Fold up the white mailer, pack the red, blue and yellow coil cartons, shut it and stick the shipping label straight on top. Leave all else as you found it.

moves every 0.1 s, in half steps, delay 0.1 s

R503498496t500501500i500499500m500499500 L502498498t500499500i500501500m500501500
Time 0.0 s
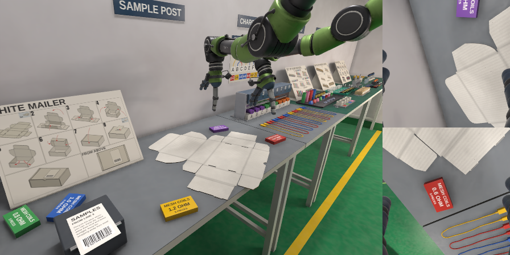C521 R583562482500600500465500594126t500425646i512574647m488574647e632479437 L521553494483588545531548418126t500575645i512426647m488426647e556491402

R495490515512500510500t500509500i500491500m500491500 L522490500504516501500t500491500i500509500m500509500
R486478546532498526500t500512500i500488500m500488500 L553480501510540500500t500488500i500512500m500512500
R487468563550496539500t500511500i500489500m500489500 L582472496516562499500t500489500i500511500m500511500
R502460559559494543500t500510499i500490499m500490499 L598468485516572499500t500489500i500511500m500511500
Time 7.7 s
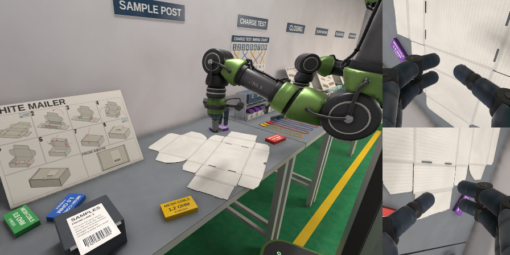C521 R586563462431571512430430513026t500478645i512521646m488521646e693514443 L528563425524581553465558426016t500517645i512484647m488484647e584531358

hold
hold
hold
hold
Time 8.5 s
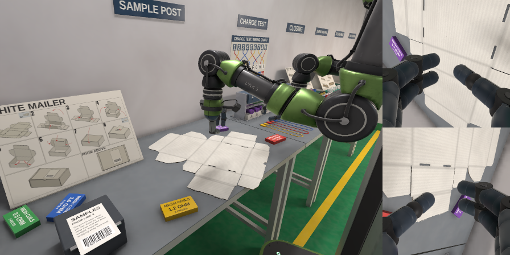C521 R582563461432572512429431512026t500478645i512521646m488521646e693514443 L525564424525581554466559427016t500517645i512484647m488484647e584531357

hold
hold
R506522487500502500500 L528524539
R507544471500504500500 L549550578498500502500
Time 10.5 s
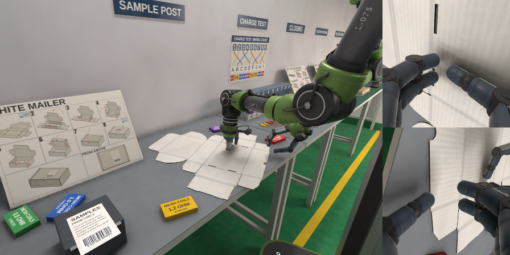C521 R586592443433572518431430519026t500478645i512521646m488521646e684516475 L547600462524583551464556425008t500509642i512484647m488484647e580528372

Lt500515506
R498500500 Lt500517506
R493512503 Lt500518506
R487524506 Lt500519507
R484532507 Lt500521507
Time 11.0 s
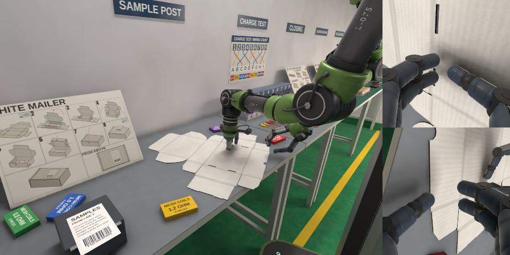C521 R586593443433572518431430519026t500478645i512521646m488521646e684517474 L548600462523583551464556425009t500510643i512484647m488484647e580528372

R480534509 Lt500522507
R480524509 Lt500523506
R478514510 Lt500524506
R478504510 Lt500525506
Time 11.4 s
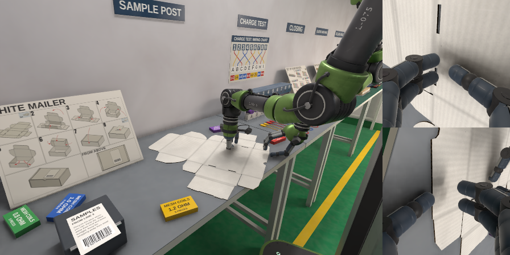C521 R583598444433572518431430519025t500479645i512521646m488521646e683518470 L548599462524583551464556425010t500512644i512484647m488484647e580528373

R478502512 Lt500525506
Rt500498501 Lt500526506
R482504511502500500500t500499501 Lt500526506
Lt500527506
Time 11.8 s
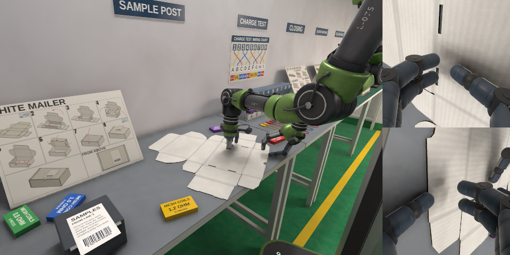C521 R582597445434573518430431520027t500477645i512521646m488521646e682519467 L548599463523583551464556426012t500513644i512484647m488484647e580528373

hold
Rt500501501 Lt500528505
Rt500501502 Lt500528505
R484504507t500502502 Lt500529505
R484500507502500502500 Lt500529505
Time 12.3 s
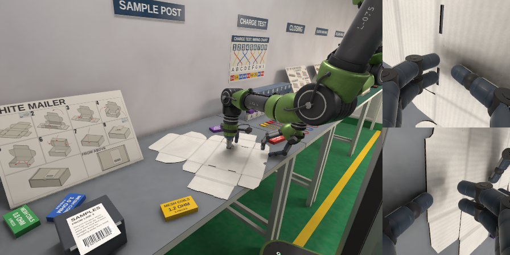C521 R581597445434573518429432520027t500476645i512521646m488521646e682519466 L548599463523583551464556426013t500514645i512484647m488484647e580528373

R483494507502500500500 Lt500530505
R480484509500500498500
R478474510501500496500t500505500
R478464512499500494500 Lt500531505
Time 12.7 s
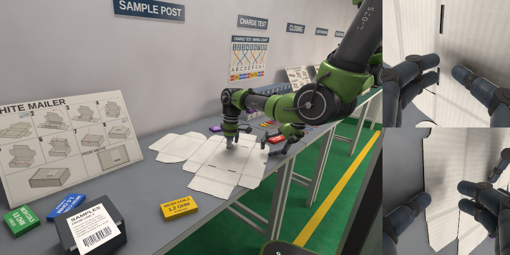C521 R581596445436575518428434520032t500471648i512521646m488521646e682520465 L548599463523583551464556426013t500515645i512484647m488484647e580528373

R474458512497498491500t500511497
R469456513498498489500t500514496 Lt500532505
R465458514498500489500t500516496 Lt500532504
R460460517500500490500t500518495 Lt500533504
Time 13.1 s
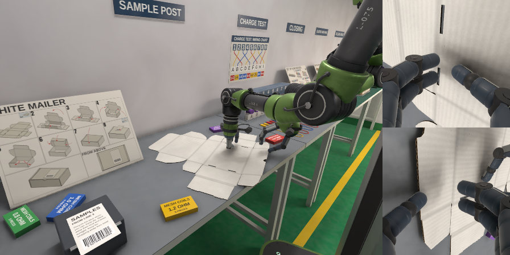C521 R579590446440579516424438521035t500468648i512521646m488521646e680521461 L548599463523583551464556426014t500515645i512484647m488484647e580528373

R460468517499500494500t500519495
Rt500519495
Rt500517496 Lt500532504
hold
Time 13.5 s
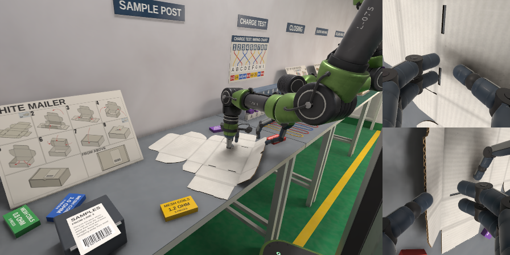C521 R576584448446583515420444522022t500481644i512521646m488521646e676524457 L548598463523583551464556426015t500517645i512484647m488484647e580528373

Lt500532504
R487504502t500501501
Rt500496502
Rt500490503
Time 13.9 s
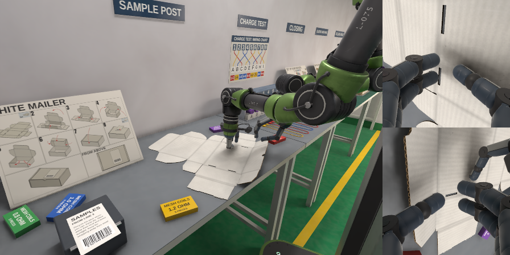C521 R574585448444582515421442522014t500489642i512521646m488521646e675524456 L548598463524583551464556426015t500516645i512484647m488484647e580528373

R507498495502500502500t500490502
R524498488501500504500t500492502
R540506481503500509500 L499514494
R546520480504500513500 L495494495
